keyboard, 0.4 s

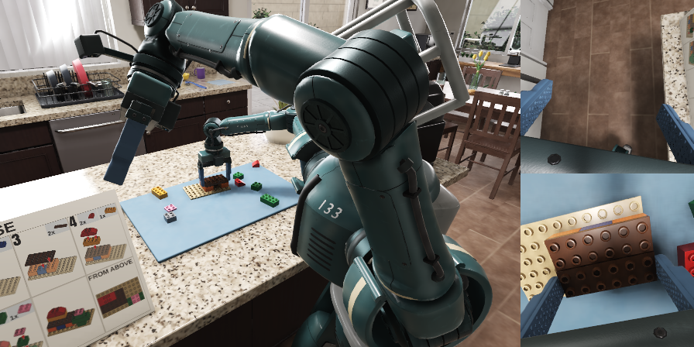R -164 594 1103, -1 100 0, 87 1 50, 95. L -185 195 380, -32 78 -54, -40 41 82, 110. Base. Camera 646, 0 46 89, 100 -1 0

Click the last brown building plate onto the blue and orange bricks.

R> f3 x10
